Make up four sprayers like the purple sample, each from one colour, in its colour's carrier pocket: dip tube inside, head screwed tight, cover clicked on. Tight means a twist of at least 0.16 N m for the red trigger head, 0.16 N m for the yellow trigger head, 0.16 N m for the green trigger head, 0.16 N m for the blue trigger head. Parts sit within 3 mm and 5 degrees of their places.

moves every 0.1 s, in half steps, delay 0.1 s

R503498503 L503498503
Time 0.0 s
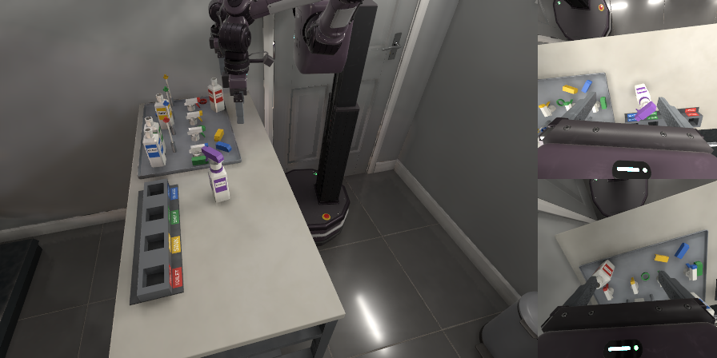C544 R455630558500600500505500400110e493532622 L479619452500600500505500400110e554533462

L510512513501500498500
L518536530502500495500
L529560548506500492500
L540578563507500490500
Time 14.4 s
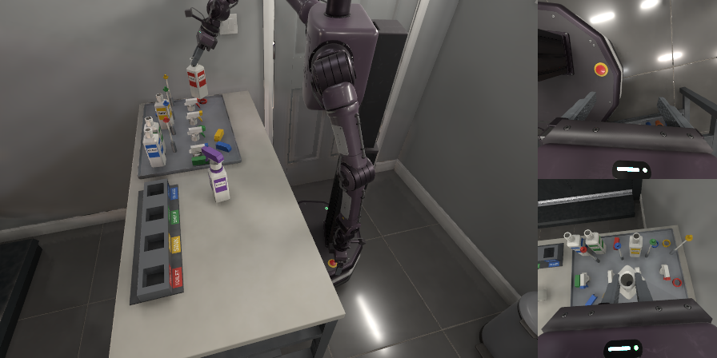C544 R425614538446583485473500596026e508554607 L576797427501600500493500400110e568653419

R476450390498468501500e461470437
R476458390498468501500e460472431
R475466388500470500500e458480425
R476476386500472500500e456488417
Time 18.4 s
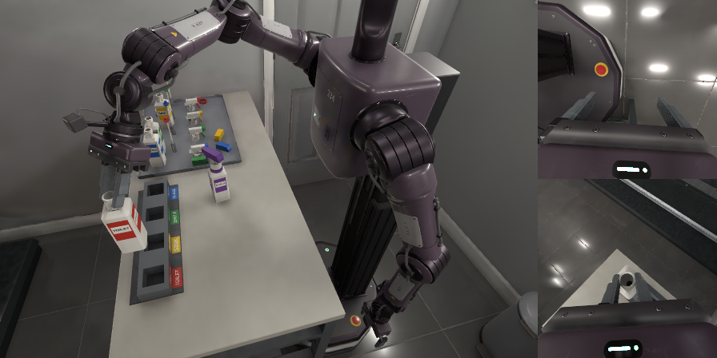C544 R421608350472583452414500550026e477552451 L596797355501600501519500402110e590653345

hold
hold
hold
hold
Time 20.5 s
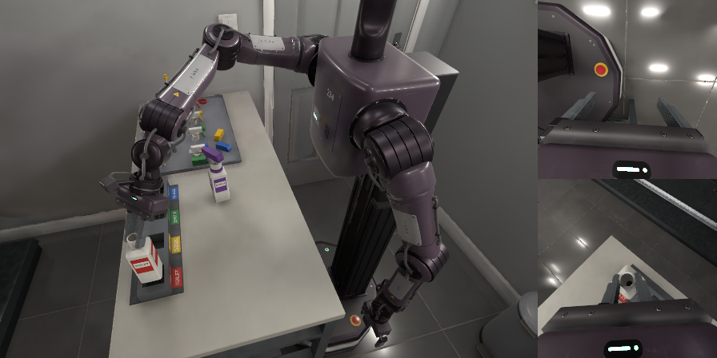C544 R421644350472583451413500550026e470570452 L596797355501600501519500402110e590653345

hold
hold
R503496505
hold
R501498504
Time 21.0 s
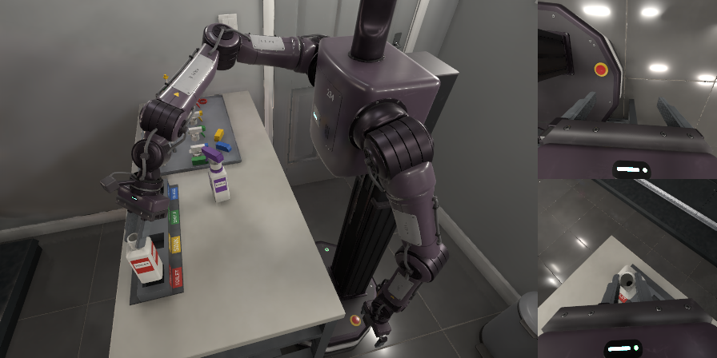C544 R421644350472583451414500550026e470569452 L596797355501600501519500402110e590653345

hold
R502502501
R500506502
R500510502
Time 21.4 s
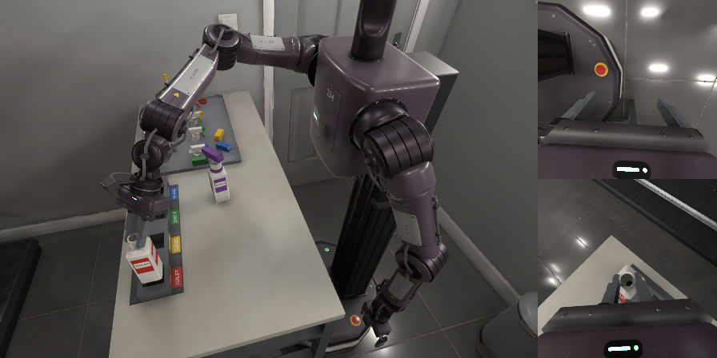C544 R421645350472583451413500550026e470570452 L596797355501600501519500402110e590653345

R502512501
R502516501
R501518504
R501520504
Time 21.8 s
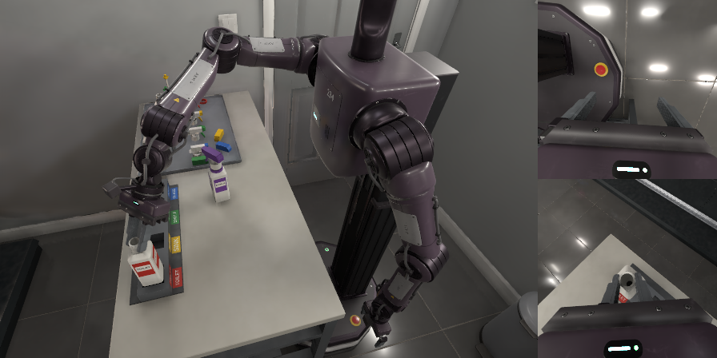C544 R421648350472583451413500550026e470572451 L596797355501600501519500402110e590653345

R501522504
R503524503
R501522504
R500518502
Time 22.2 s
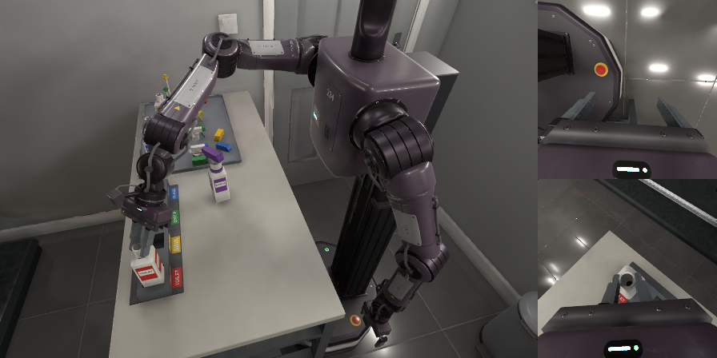C544 R421654350472583451413500550026e469574451 L596797355501600501519500402110e590653345

R502512501
R503506503
R503502503
hold
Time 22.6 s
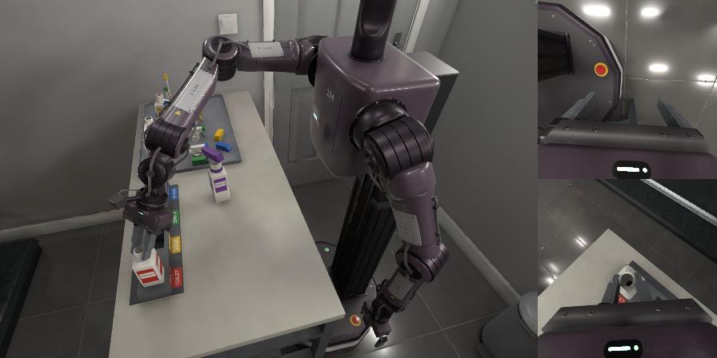C544 R421657350472583451414500550026e469576450 L596797355501600501519500402110e590653345

hold
R502498501500500498517
hold
hold
hold
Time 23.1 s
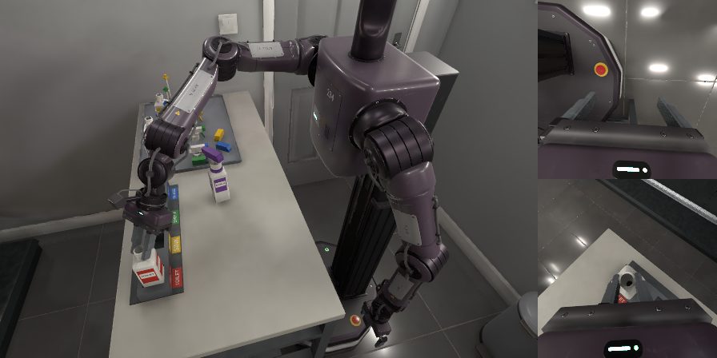C544 R421657350472583451414501550026e469577450 L596797355501600501519500402110e590653345

hold
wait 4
R501498504
hold
R501498504
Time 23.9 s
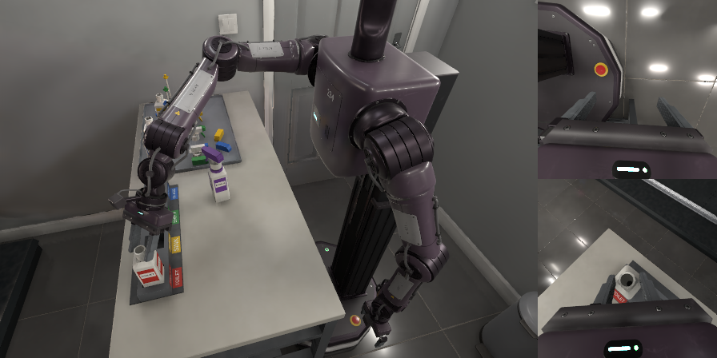C544 R421657350472583451414501550043e469577450 L596797355501600501519500402110e590653345

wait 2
R501472504
R501446506500500502514
R499436521500502502500
R494440541500506500500
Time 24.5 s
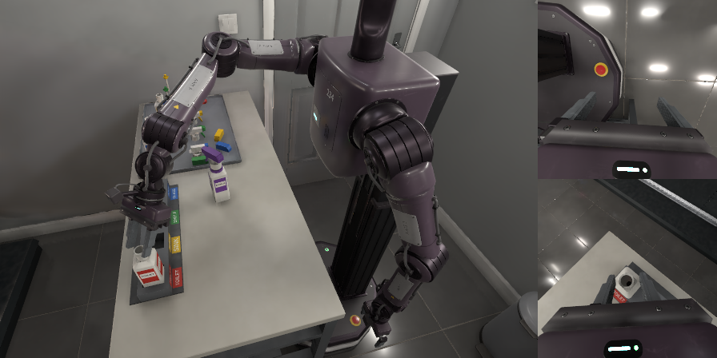C544 R421651350472583451414500550043e469573452 L596797355501600501519500402110e590653345

R487454571500508500500
R481472597500510500500e493470580
R476488613500512500500
R474496622500512500500
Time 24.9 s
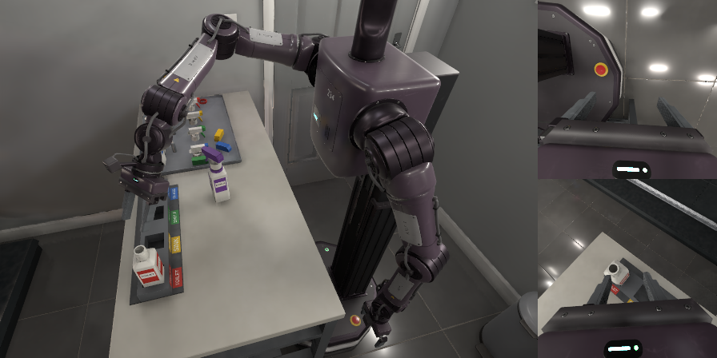C544 R417641368468582453417500556057e468565471 L596797355501600501519500402110e590653345

R475500624500514498500
R475500624500516498500
R475500624500518500500
R475498624500520500500e524494583
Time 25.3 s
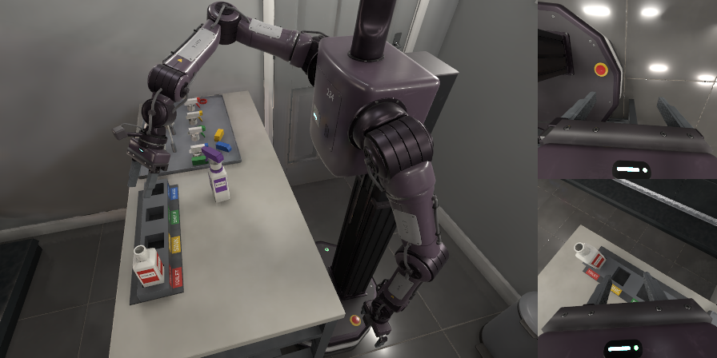C544 R412641396463582457424500566057e471565493 L596797355501600501519500402110e590653345

R475498624502524500500e527498576
R475500624502526500500e531504575
R473500624500526500500e534506570
R473500624500528500500
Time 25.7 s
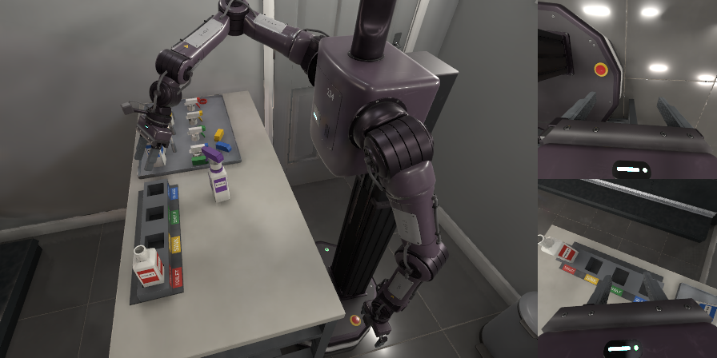C544 R407641420457583464436500577057e476565506 L596797355501600501519500402110e590653345

R475498624500528500500
R475498624500530500500
R475500624502530500500
R475498624502528500500e535508541
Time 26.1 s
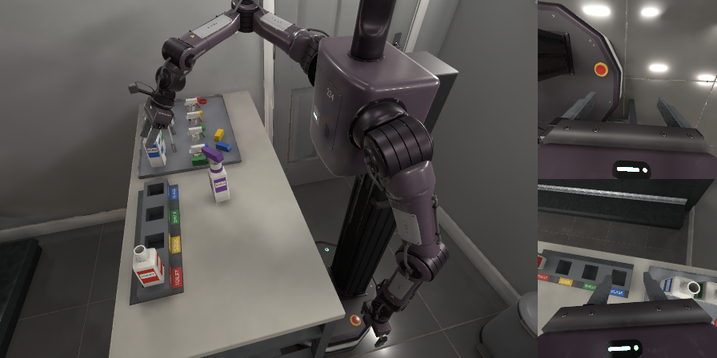C544 R401641448450582474454501589057e485568520 L596797355501600500519500402110e590653345

R475498624500528500500e534508537
R475498624500528500500e530510532
R475498624500526502500e527510526
R477498623500524502500
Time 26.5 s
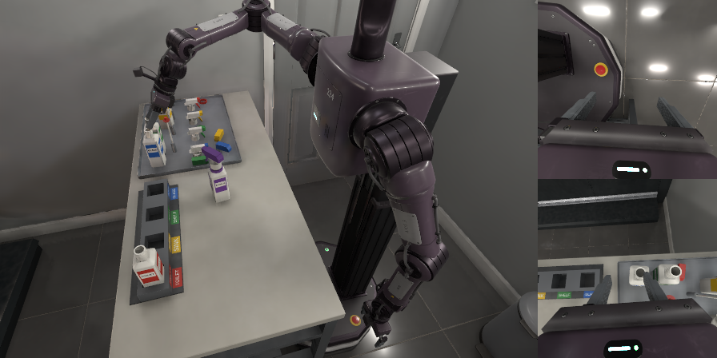C544 R395641480445583486477501597057e495571531 L596797355501600500519500402110e590653345

R479498623502522500500
R478498621502520500500
R476498619500518500500
R476498621500516500500
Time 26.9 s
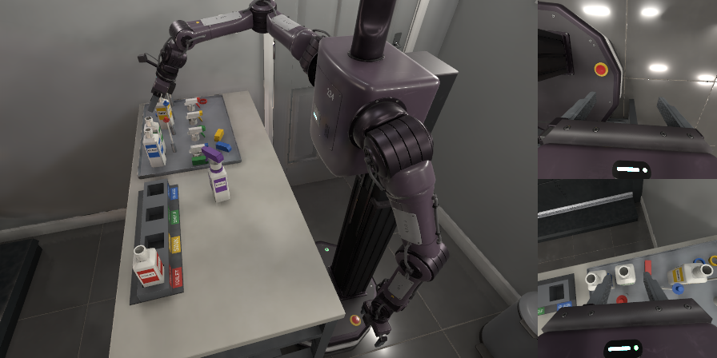C544 R390641504444583495491500600057e498573534 L596797355501600500519500402110e590653345

R478498621500514502500
R478500619502512501500
R481506606502510500500
R484514584500508500500
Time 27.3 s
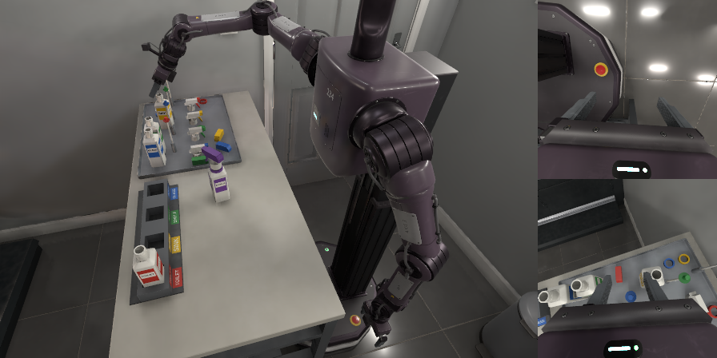C544 R385641532444583501502500600057e498575534 L596797355501600500519500402110e590653345

R491524554500506502500
R498528527
R502516508
R502502500500502500500
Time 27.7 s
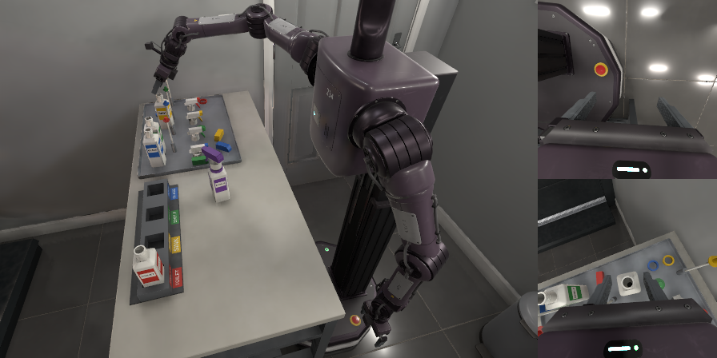C544 R383647545444583503507501600057e495577533 L596797355501600500519500402110e590653345

hold
hold
hold
hold
R503498497
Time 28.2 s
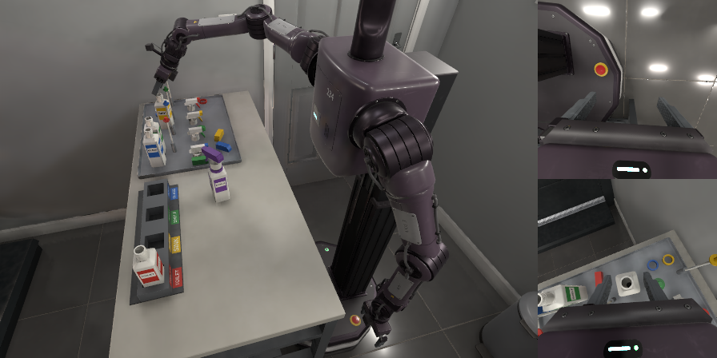C544 R382647545444583504508501600057e495577532 L596797355501600500519500402110e590653345

R504498493
hold
hold
hold
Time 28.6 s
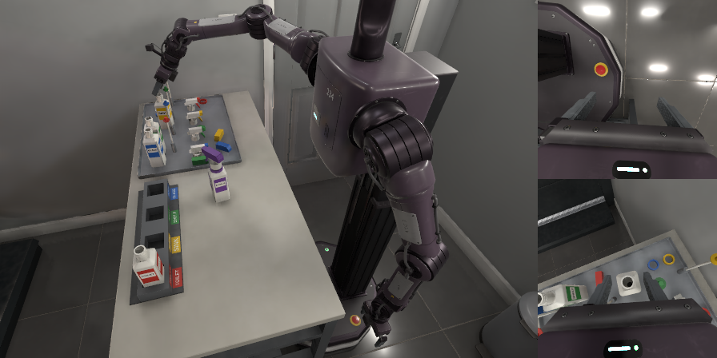C544 R383648545444583504508501600057e495577533 L596797355501600500519500402110e590653345

R501512498
R501528498502500501500
R503534497
R503532497500500500460
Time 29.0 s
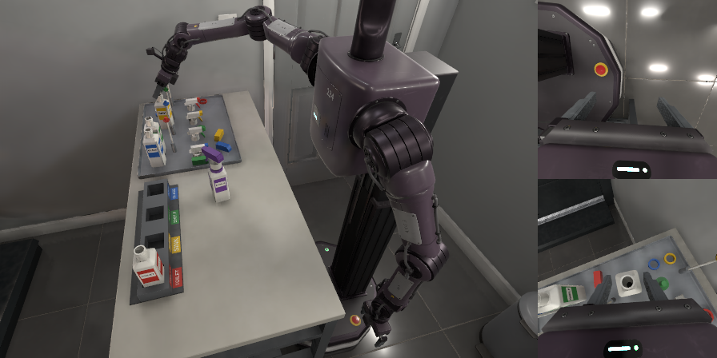C544 R382652545444582504508500600057e495578532 L596797355501600500519500402110e590653345

R504522499500500500460
R503510497500500500460
hold
R501498498500500500460
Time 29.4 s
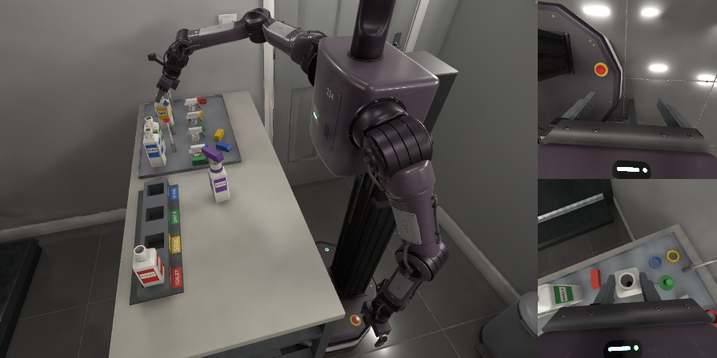C544 R383657545444583504508500600035e494580532 L596797355501600500519500402110e590653345

R502498500500500500472
hold
hold
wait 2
R504470499
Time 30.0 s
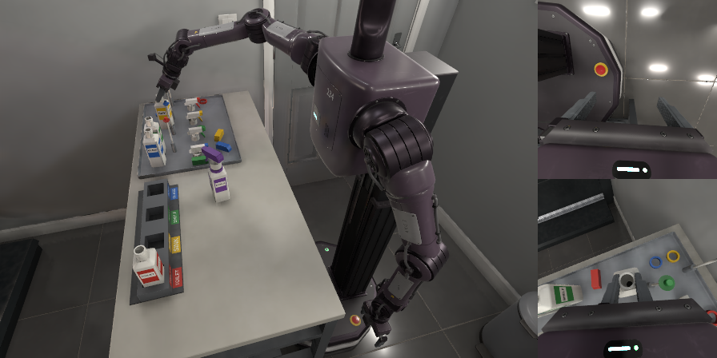C544 R383657545444583504508500600025e494580532 L596797355501600500519500402110e590653345

R504440499
R501406498500498500500
R503384497
R503374495
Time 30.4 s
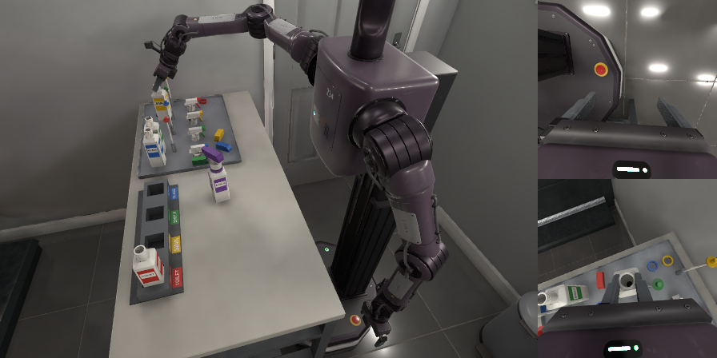C544 R383642545444583504507500600025e496577533 L596797355501600500519500402110e590653345

R501376496500498500500e494452483
R503388489
R505400480
R510422458500498500500
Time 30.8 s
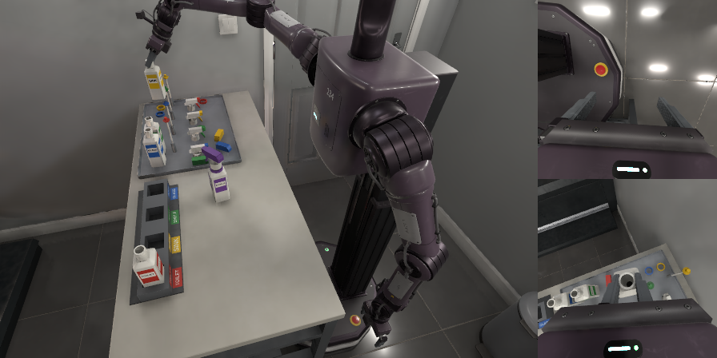C544 R383614543444583503506500600025e495565529 L596797355501600500519500402110e590653345

R515442437
R521464410
R524482389500498500500
R528494380500496500500
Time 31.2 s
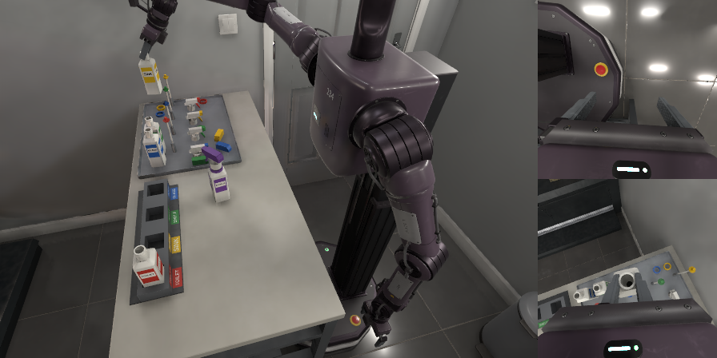C544 R386606527444583503505500600025e497563530 L596797355501600500519500402110e590653345

R527496376500496500500e496488493
R527498374500496500500e490482484
R528498372500496500500
R529500374500494500500
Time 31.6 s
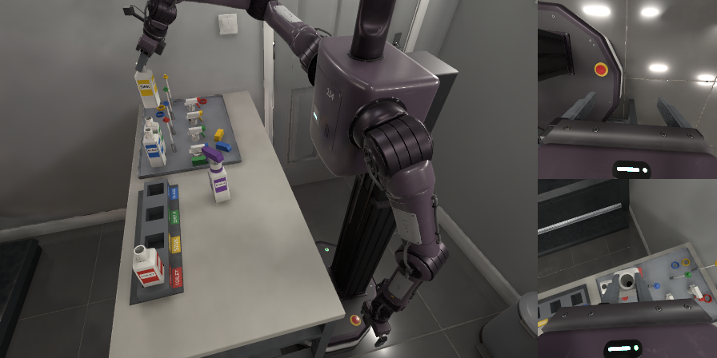C544 R391605500443582501502500600025e497561529 L596797355501600500519500402110e590653345

R529502375
R527506376500496498500
R527510376500494498500e467476450
R528516378e468476446
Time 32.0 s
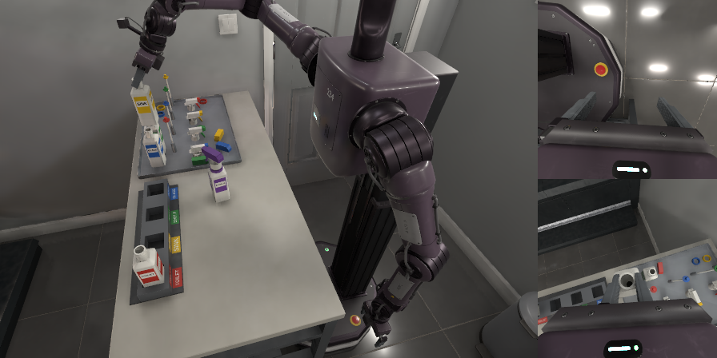C544 R396607471444583499498500600025e490558522 L596797355501600500519500402110e590653345

R528518378498496500500e465482441
R528524378498496500500
R526530380500496500500
R527536382500496500500
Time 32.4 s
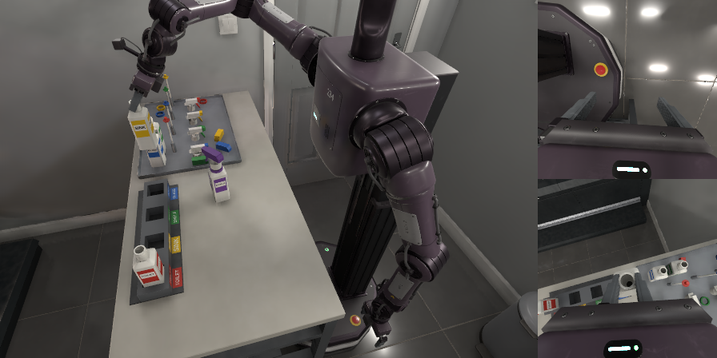C544 R401612444444583497496500600025e482553508 L596797355501600500519500402110e590653345

R527540382500496500500
R525540385e472502410
R525540385500496502500e476504403
R528540386e480512402
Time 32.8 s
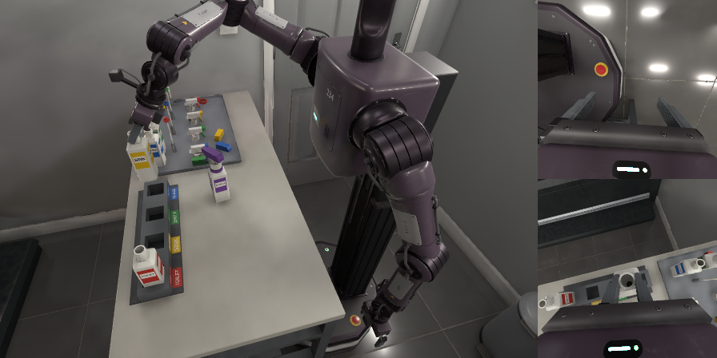C544 R406621418444583497493500600025e474554489 L596797355501600501519500402110e590653345

R527540384498498500500e487518396
R526542387498498500500
R525544391
R522546406500498500500
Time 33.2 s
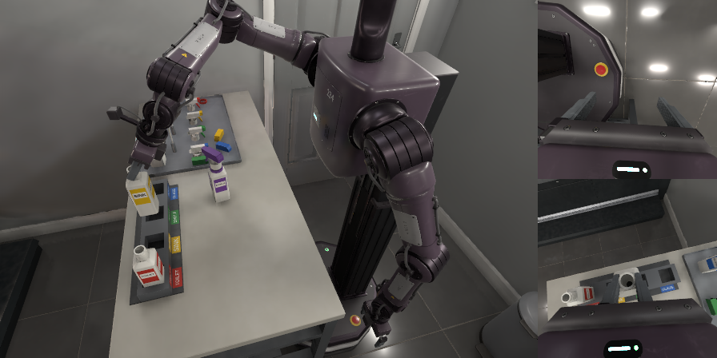C544 R411631391444583495492500600025e471557466 L596797355501600501519500402110e590653345

R517550428
R511546460
R505538488
R503522503
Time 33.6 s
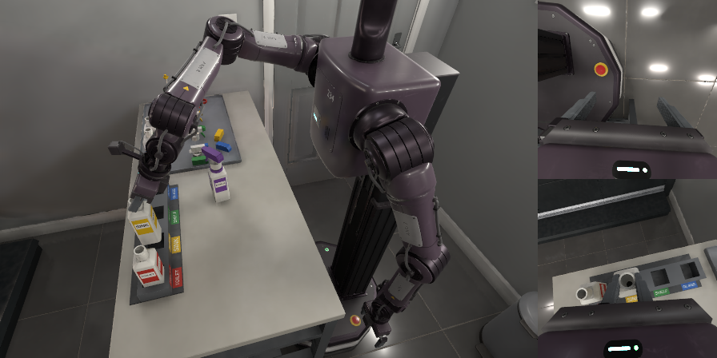C544 R414643377444583495491500600025e472566449 L596797355501600501519500402110e590653344

R501506506
hold
hold
hold
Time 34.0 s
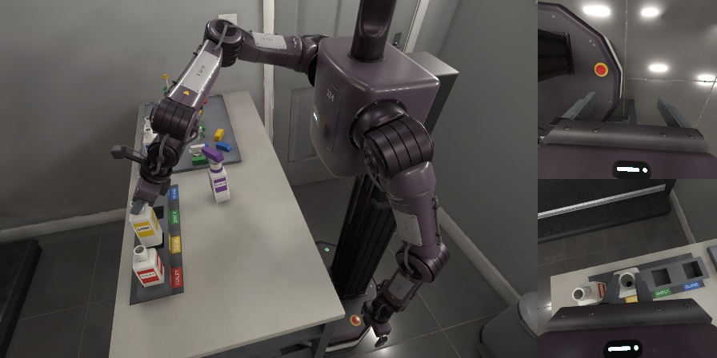C544 R414644377444583495491500600025e471566449 L596797355501600501519500402110e590653345

hold
R501498506
R500498508
hold
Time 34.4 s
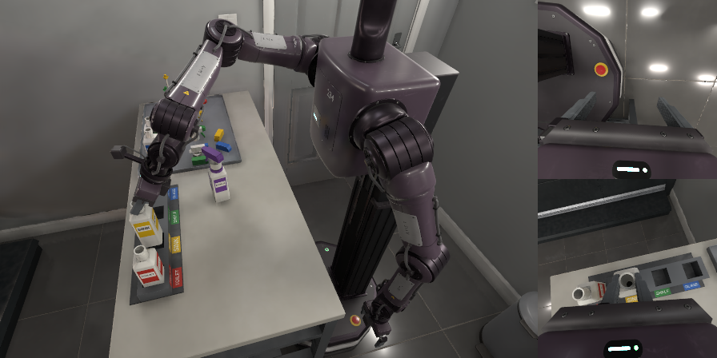C544 R414644378444583495491500600025e471566450 L596797355501600501519500402110e590653345

hold
hold
R504504501499500502500
R505510503
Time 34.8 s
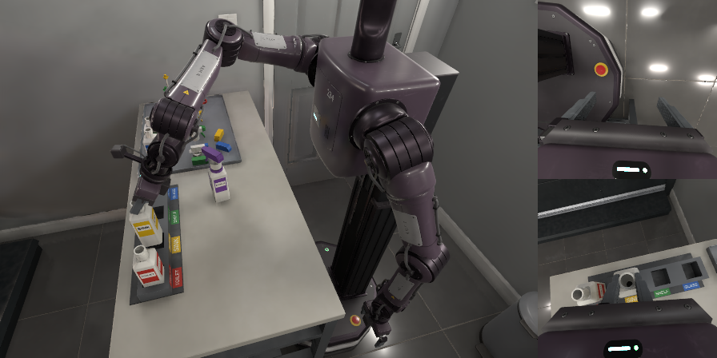C544 R413644378444583495491500600025e471566450 L596797355501600501519500402110e590653345

R503514503
R500514502
R502516501
R502518501
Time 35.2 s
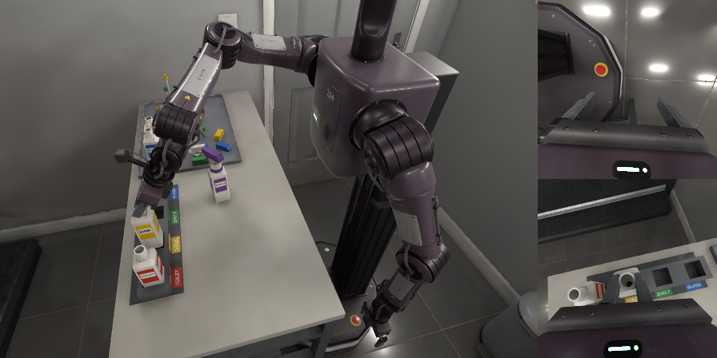C544 R414648378443582495491500600025e471569450 L596797355501600501519500402110e590653345

R503522503
R503524503
R500522502
R500520502
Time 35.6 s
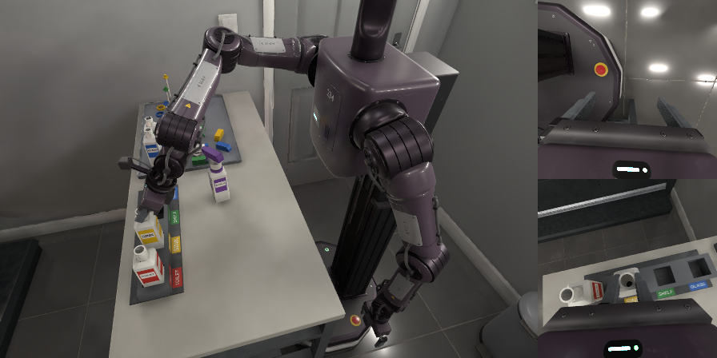C544 R414654378443582495491500600025e470571449 L596797355501600501519500402110e590653345

R503516503
R503510503
hold
hold
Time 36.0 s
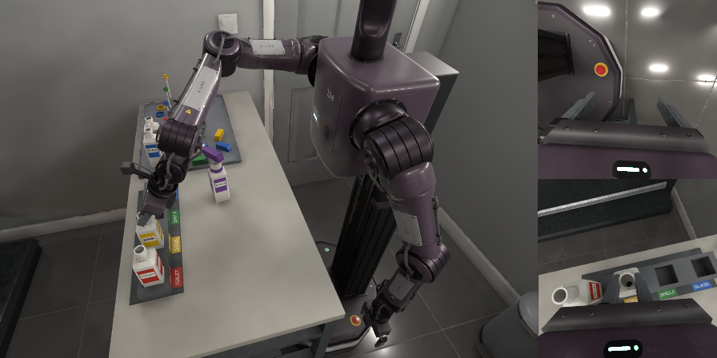C544 R414656378443582495491500600025e470573449 L596797355501600501519500402110e590653345

hold
R500498502500500502517
hold
hold
R503500503
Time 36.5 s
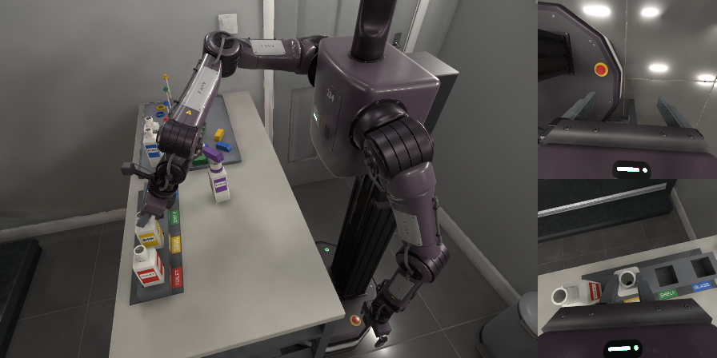C544 R414656378443582495491500600043e470573449 L596797355501600501519500402110e590653345

hold
hold
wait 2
R503472503
R501446506500500500514
